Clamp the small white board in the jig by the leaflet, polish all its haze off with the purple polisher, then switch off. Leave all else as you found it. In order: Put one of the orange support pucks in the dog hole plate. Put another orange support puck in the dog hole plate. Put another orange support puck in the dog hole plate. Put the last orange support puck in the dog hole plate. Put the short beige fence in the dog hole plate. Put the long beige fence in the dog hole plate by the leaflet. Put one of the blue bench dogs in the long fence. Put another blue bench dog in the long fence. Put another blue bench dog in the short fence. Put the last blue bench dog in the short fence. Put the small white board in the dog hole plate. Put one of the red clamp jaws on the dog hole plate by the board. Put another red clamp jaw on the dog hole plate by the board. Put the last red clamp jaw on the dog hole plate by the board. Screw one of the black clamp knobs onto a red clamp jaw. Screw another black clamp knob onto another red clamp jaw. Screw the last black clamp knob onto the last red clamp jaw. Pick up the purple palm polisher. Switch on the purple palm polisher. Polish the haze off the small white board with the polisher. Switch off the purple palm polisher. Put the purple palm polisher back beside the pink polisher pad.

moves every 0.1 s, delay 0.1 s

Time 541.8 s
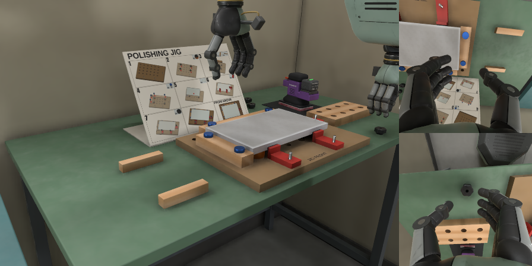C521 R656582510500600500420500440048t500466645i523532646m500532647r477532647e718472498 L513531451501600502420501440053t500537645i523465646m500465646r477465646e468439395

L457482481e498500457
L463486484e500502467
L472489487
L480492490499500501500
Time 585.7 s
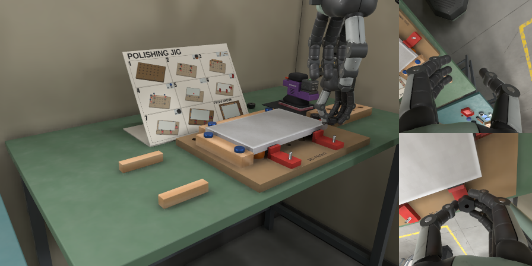C521 R602577470500600500589500545026t500480645i523514646m500523648r477515645e586475537 L555524376500600500496500400053t500537645i523465646m500465646r477465646e590443313

R512503469499490501500m500489497e482495457
R509502479499493500500t500507498e491501473
R505501488t500508498i500499500m500488497r500499500
R503500496500499500500t500509498r500498500
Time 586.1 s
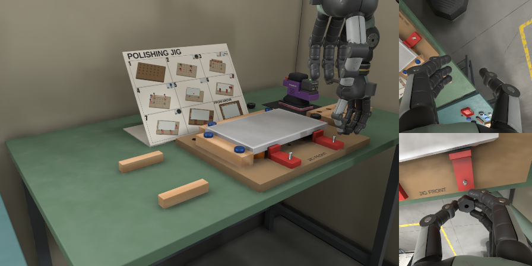C521 R605578462500600500585500553025t500480645i523514646m500523648r477515645e580475524 L555524377500600500496500400053t500537645i523465646m500465646r477465646e590443313

hold
Rt500508498m500489497r500499500
Rt500505498i500501500m500489497r500501500
Rt500503499i500502500m500490497r500502501
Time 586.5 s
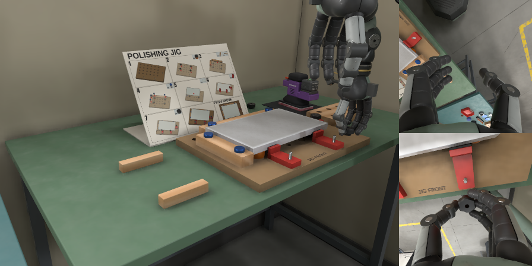C521 R605578462500600500585500553026t500480645i523513645m500523648r477514645e580475523 L555524377500600500496500400053t500537645i523465646m500465646r477465646e590443313

Rt500502499m500491498r500503501
Rt500502499i500502501m500492498
R501500502t500503499
Rt500505498m500491497
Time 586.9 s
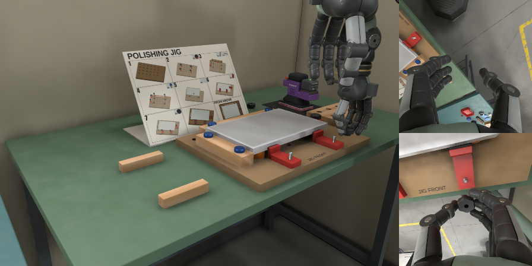C521 R605578462500600500585500553026t500478645i523516646m500522648r477516646e580475523 L555524377500600501496500400053t500537645i523465646m500465646r477465646e590443313

Rt500507498i500499500r500499500
R502500501
Rt500508497i500498499m500491497
hold
R500500502t500507498
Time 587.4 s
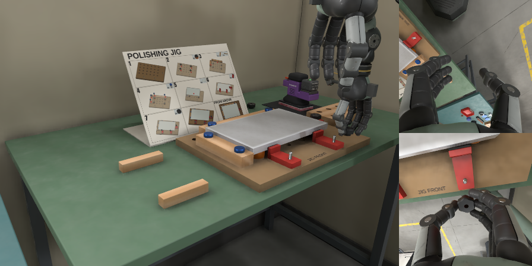C521 R605578462500600500585500553025t500480645i523514646m500523647r477515646e580475523 L555524377500600501496500400053t500537645i523465646m500465646r477465646e590443313

R499500504m500490497
R499500505t500507498m500489497r500499499
R499501505499500500500
R499501505
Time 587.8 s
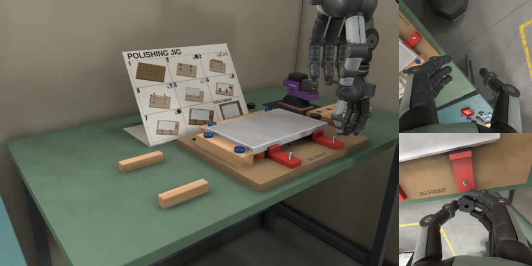C521 R604579464500600499585500553025t500480645i523514646m500523647r477514645e581475526 L555524377500600501496501400053t500537645i523465646m500465646r477465646e590443313

R499501505
R498501505
R498501505499500500500t500508498m500488497
R499500505
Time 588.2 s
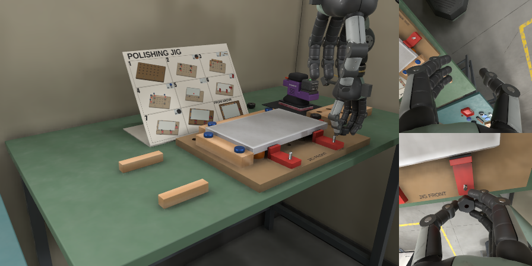C521 R603579466500600499585500553025t500480645i523514646m500523647r477514645e582475529 L555524377500600501496501400053t500537645i523465646m500465646r477465646e590443313

R499500505
R498501505
R498501505t500506498m500490497
R499501505499500500500t500505498r500501500
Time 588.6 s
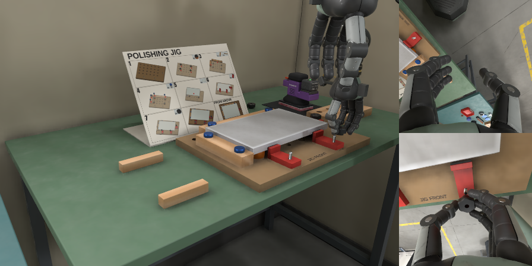C521 R602580468500600498585501553025t500480645i523514646m500523648r477514645e583475532 L555524377500600501496500400053t500537645i523465646m500465646r477465646e590443313

R499501505i500501500
R499501506t500504499r500501501
R498501506t500505499m500489497
R499501504t500507498i500499500
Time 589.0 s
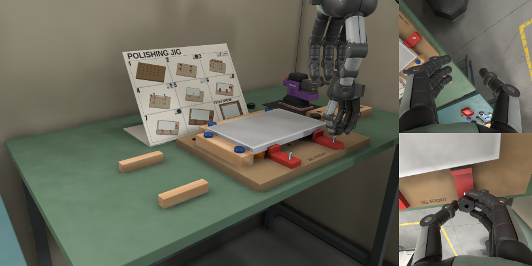C521 R601581470500600497585501553026t500479645i523514646m500523647r477515646e585475535 L555524377500600501496500400053t500537645i523465646m500465646r477465646e590443313

R501503501m500489497r500499500
R502504500m500490497
R502504500t500507498
R501504500t500506498i500501500m500491497r500501500
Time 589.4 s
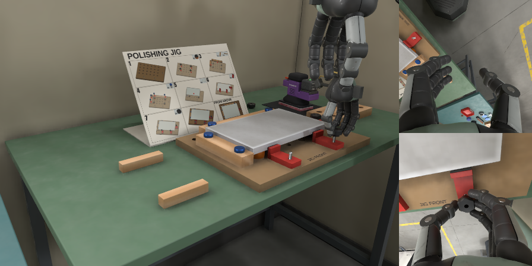C521 R601582470500600497585501553025t500479645i523513645m500522647r477515646e585476535 L555524377500600501496501400053t500537645i523465646m500465646r477465646e590443313

R501504501t500505499
R501499501t500504499m500491498
hold
hold
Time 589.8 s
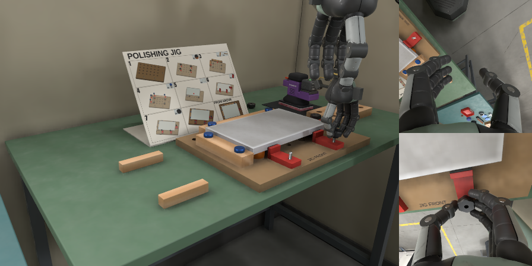C521 R601582470500600497585501553026t500479645i523514646m500522647r477516646e585477535 L555524377500600500496500400053t500537645i523465646m500465646r477465646e590443313

hold
hold
hold
hold
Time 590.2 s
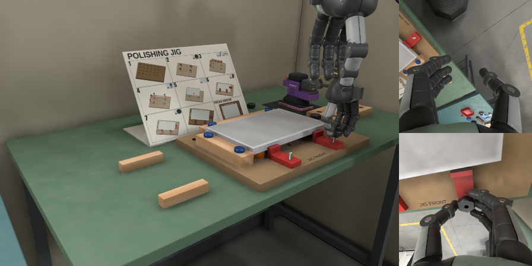C521 R601582469500600498585501553026t500479645i523514646m500522647r477516646e585477535 L555524377500600501496501400053t500537645i523465646m500465646r477465646e590443313

R502500501499500499500
R502500502
R501500502
R500501502
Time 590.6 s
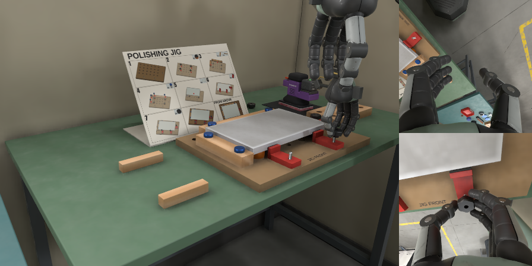C521 R601582470501600497585501553026t500479645i523514646m500522647r477516646e586477536 L555524377500600501496500400053t500537645i523465646m500465646r477465646e590443313

Rt500506498
R500501501
R499500500
R500500499
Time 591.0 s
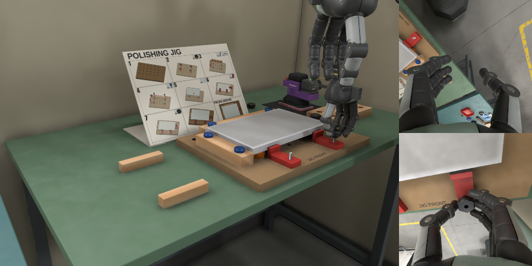C521 R600583470501600497585500553026t500479645i523514646m500522648r477516646e586477536 L555524377500600500496500400053t500537645i523465646m500465646r477465646e590443313

R501500498m500490497
R501501498r500499500
R501501498
R502500498t500506498
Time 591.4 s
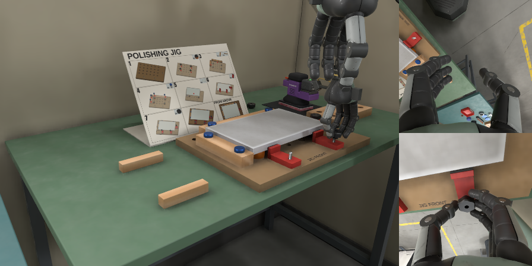C521 R600583469501600497585500553026t500480645i523514646m500523648r477515646e585478535 L555524377500600500496500400053t500537645i523465646m500465646r477465646e590443313

R503500499
hold
R503500500
R503500501
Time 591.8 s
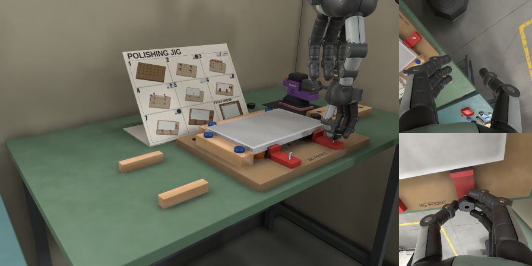C521 R601583469501600497585501553025t500480645i523514646m500523648r477515646e585478535 L555524377500600500496500400053t500537645i523465646m500465646r477465646e590443313

R503500502
hold
R501501501
Rt500507498i500499500m500489497
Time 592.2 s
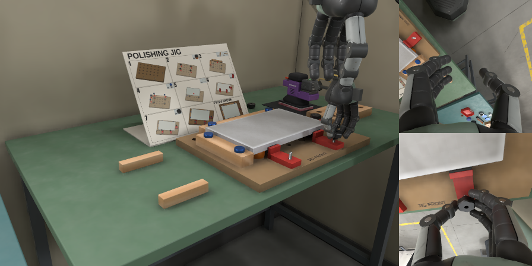C521 R601584469501600497585501553025t500479645i523514646m500522647r477515646e585478536 L555524377500600501496501400053t500537645i523465646m500465646r477465646e590443313

hold
R501499500
hold
hold
hold
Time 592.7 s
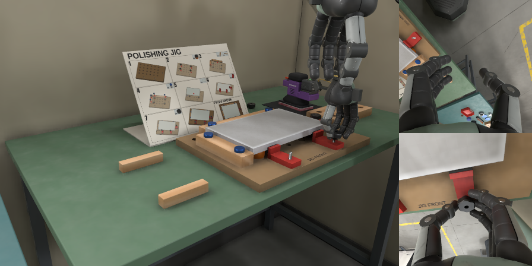C521 R601584469501600497585501553025t500479645i523514646m500522647r477515646e586478536 L555524377500600500496500400053t500537645i523465646m500465646r477465646e590443313

R501501500
R501503500
R501504501t500506499m500490497
R501505500
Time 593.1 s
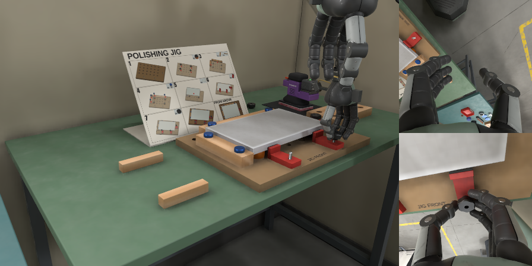C521 R600585470501600497585501553025t500479645i523514645m500522647r477515646e586479536 L555524377500600500496500400053t500537645i523465646m500465646r477465646e590443313

R502505500i500501500
R502504500
R501499500t500505498m500492498r500501500
Ri500501500
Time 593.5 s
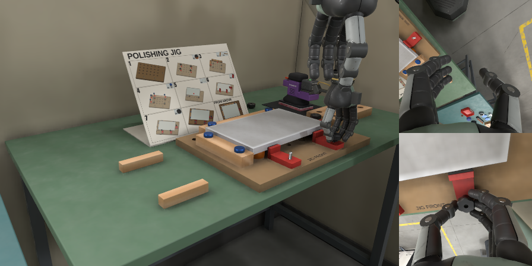C521 R600586470501600497585500553026t500479646i523514646m500522647r477515646e586479536 L555524377500600500496500400053t500537645i523465646m500465646r477465646e590443313

hold
hold
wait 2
R503498500502500502500t500504499m500493498
R504496501503500503500t500502499m500497499
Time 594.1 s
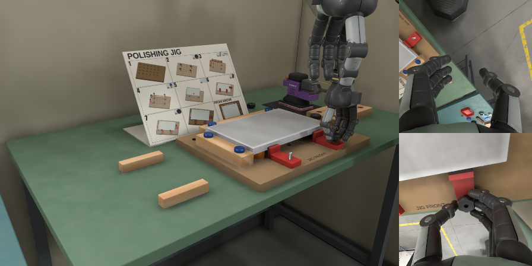C521 R601586470500600499585501553026t500478646i523515646m500522647r477516646e585479534 L555524377500600500496500400053t500537645i523465646m500465646r477465646e590443313

R505496502t500501500m500501500
R506497503501500500500t500500499i500501500r500501500
R507499505m500502500
R509500506t500501499i500502500m500502500r500502500
